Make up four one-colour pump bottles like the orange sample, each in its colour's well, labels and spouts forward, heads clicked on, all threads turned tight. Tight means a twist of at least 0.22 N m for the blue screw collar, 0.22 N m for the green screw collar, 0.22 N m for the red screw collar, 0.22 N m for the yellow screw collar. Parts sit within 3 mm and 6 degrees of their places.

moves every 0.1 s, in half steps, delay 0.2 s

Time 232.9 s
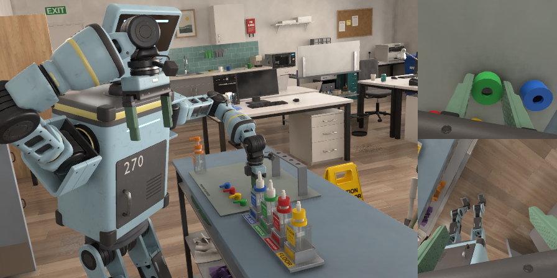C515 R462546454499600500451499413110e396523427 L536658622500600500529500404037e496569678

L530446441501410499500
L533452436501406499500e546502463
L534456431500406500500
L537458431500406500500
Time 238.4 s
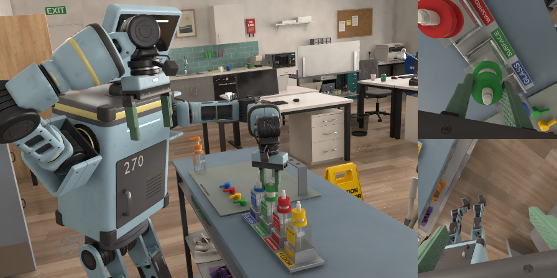C515 R462546454499600500451499413110e396523427 L540624545500600500415500553037e532568621

hold
hold
hold
hold
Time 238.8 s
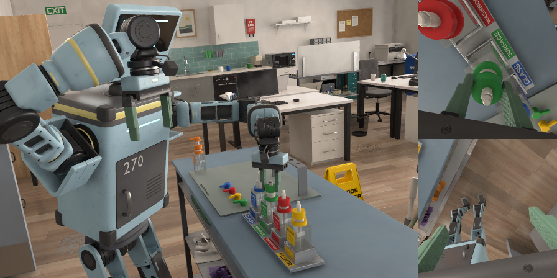C515 R462546454499600500451499413110e396523427 L540624544500600501415500553037e532568621

L499500499499546501505
L497502500499594501500
L497502500499610501500e500496503
L499502501499610501500
L500502500499610501500
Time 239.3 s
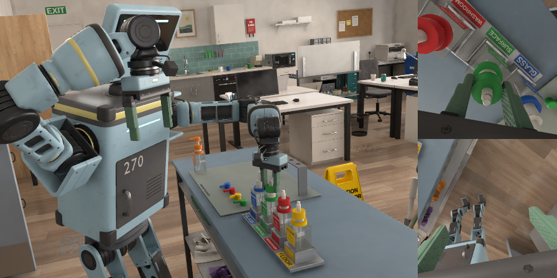C515 R462546454499600500451499413110e396523427 L539624544500600500437500578037e532569621

L500502500499610501500
L500502500499610501500
L499502499499612501500e500494500
L499502499499610501500
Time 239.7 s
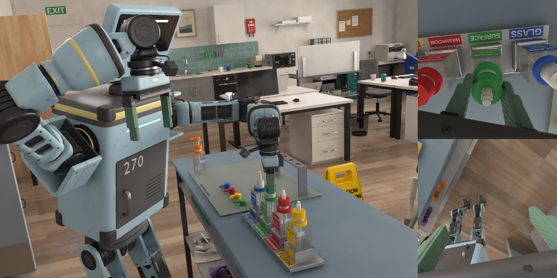C515 R462546454499600500451499413110e396523427 L539624544500600500515500599038e532568621

L500502497499610501500
L500502497499610501500
L499502499499612501500
L497502497497612503500e500496503
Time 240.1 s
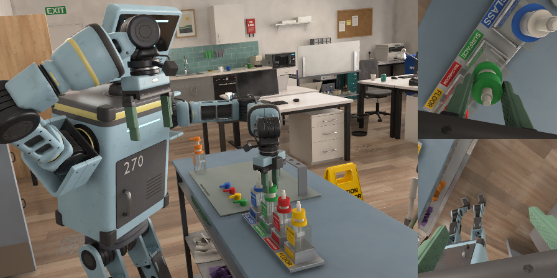C515 R462546454499600500451499413110e396523427 L539624545500600501583500555038e532567621

L497502497497610503500
L499502499499610501500
L497504500499610501500
L497504500499610501500
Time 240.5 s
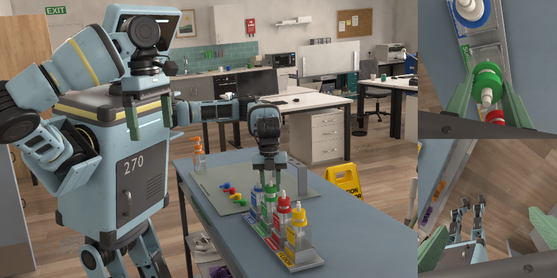C515 R462546454499600500451499413110e396523427 L540624544500600500597500475038e532567621

L499504499499610501500
L500504500500610503500e500494500
L500504500500610503500
L499502499500612500500
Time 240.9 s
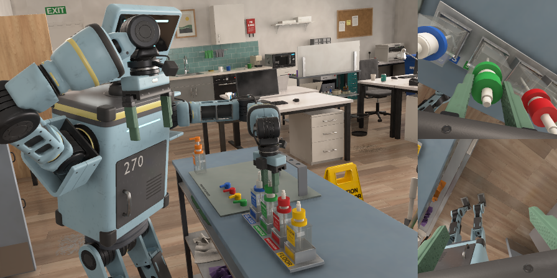C515 R462546454499600500451499413110e396523427 L539624544500600500547499412038e532567621

L497502500499612501500
L499502499499610501500
L500502500499610501500
L499502499497610500500e500496503
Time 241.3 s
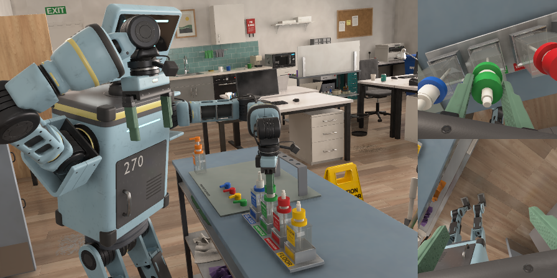C515 R462546454499600500451499413110e396523427 L539624544500600500466500406038e532567621

L499502499497602500500
L499502499499566501500
hold
hold
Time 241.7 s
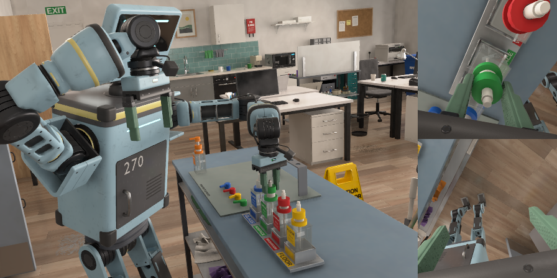C515 R462546454499600500451499413110e396523427 L539625544501600500409501459038e532566621

hold
hold
L499502499499452501510
L499500499499404501500
L500500500500386500500
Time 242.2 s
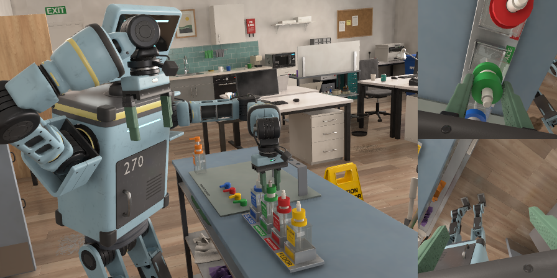C515 R462546454499600500451499413110e396523427 L539625544501600500405501469038e532566621

L501498501500384500500e499496501
L501500501500384500500
L501498501500386500500
L500502500500386500500
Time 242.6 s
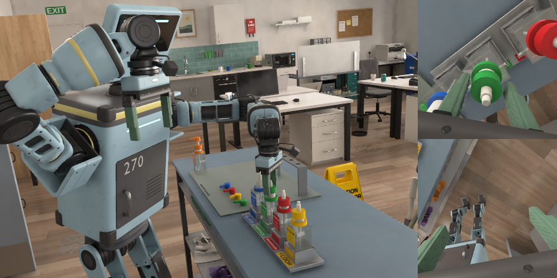C515 R462546454499600500451499413110e396523427 L539625544500600500455500411048e532567621

L500500500501384499500
L500500500500386500500e501496499
L500500500500386500500
L500500500500386500500
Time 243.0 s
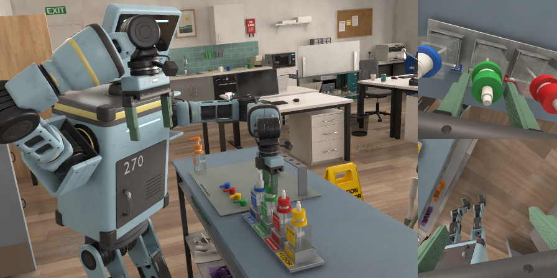C515 R462546454499600500451499413110e396523427 L539625544500600500539500408048e532567621

L500500500500384500500
L500500500500384500500
L500500500501384499500e500498497
L500500500503386500500
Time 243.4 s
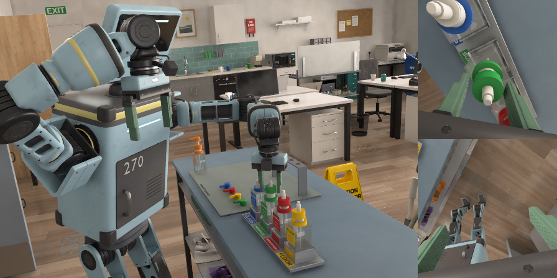C515 R462546454499600500451499413110e396523427 L539625544500600499595500470048e532568621

L500500500500386500500
L500502500500386500500
L500500500500384500500e500498500
L500500500500384500500
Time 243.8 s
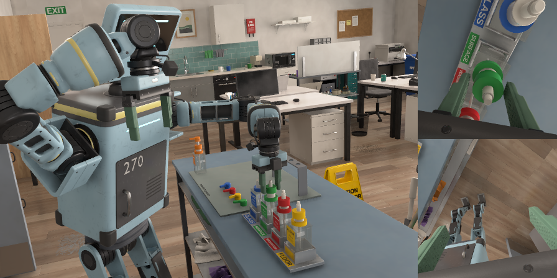C515 R462546454499600500451499413110e396523427 L539625544500600500584500554048e532568621

L500500500501386499500
L500502500503386500500
L500500500500384500500
L500500500500384500500e500498500
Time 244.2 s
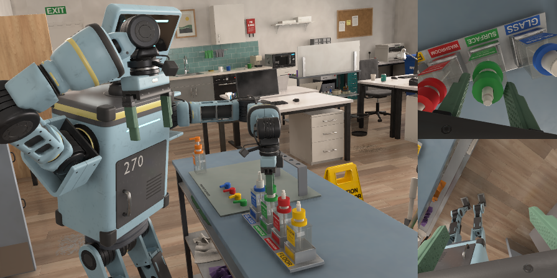C515 R462546454499600500451499413110e396523427 L539625544500600500514500599048e532568621

L500500500500386500500
L500498500500384500500
L500500500500392500500
L500500500500432500500
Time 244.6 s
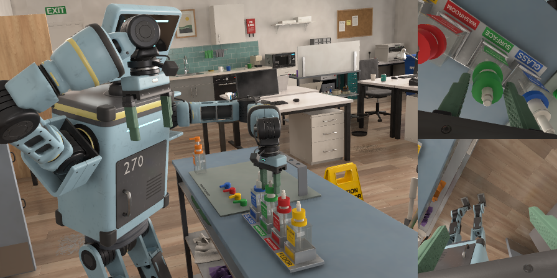C515 R462546454499600500451499413110e396523427 L539625544500600500433500574048e532568621

hold
hold
hold
hold
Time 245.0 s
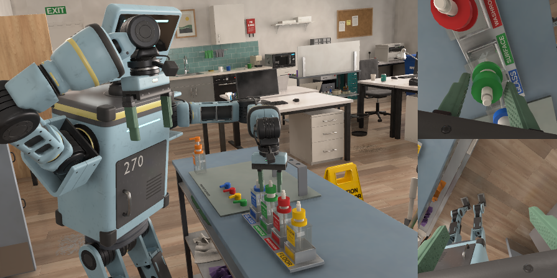C515 R462546454499600500451499413110e396523427 L539625544500600499405500531048e531569621

L501500499500516500485
L501500499500540500500
L499500499500572500500e501492496
L499500499500598500500
L499500499500610500500
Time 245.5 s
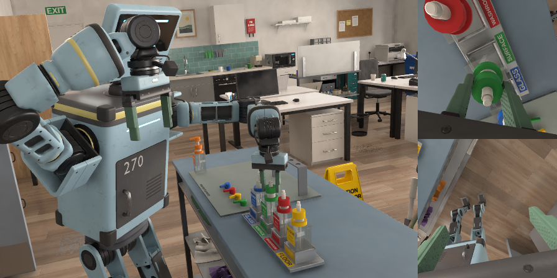C515 R462546454499600500451499413110e396523427 L540625544500600499410500544037e531569621

L500500500500612500496
L501502499499612501500
L501502499499610501500
L499500499497612500500e500494500
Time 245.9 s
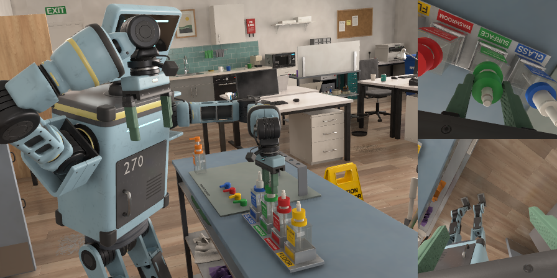C515 R462546454499600500451499413110e396523427 L539625544500600500468500595037e532568621

L499500499497612500500
L500500497499612501500
L501502499499612501500
L500500500497612500500
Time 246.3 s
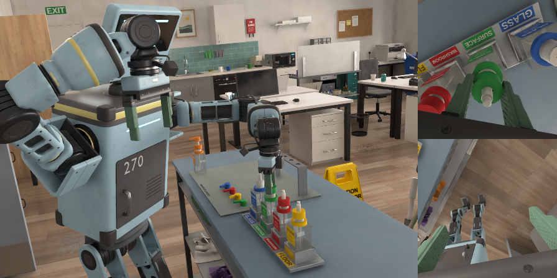C515 R462546454499600500451499413110e396523427 L539625544500600500549500587037e532568621

L499502499497612500500e500494503
L499502499499612501500
L500500500499612501500
L500502500499612501500
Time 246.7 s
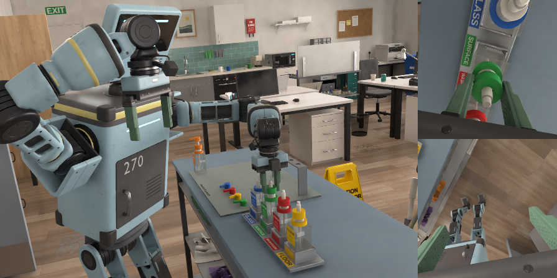C515 R462546454499600500451499413110e396523427 L539625544500600500598500521037e532567621

L499502499500612500500
L499500499500612500500
L500502500499612501500e500494500
L500502500499612501500
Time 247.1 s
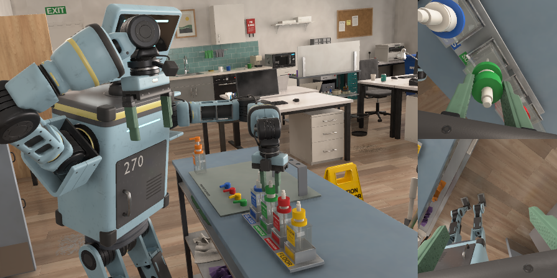C515 R462546454499600500451499413110e396523427 L539625544500600500581500441037e532568621

L500502500500612500500
L499500499500612500500
L499500499499612501500
L500502500499612501500
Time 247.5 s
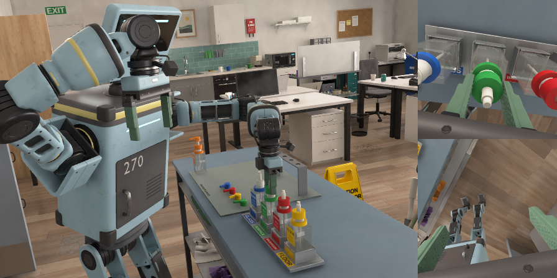C515 R462546454499600500451499413110e396523427 L539625544500600500509500400037e532567621

L500502500499612501500e500494500
L500500500499612501500
L499500499499604501500
L499500499499564501500
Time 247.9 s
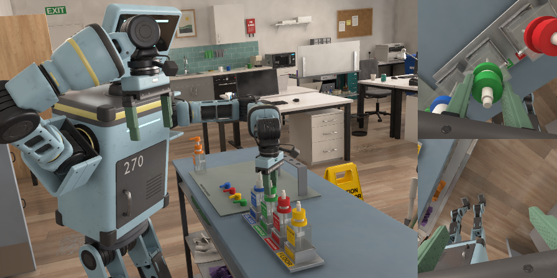C515 R462546454499600500451499413110e396523427 L540625544500600500432500427037e532567621

L499500499500522500500
hold
hold
L500500500499500501500
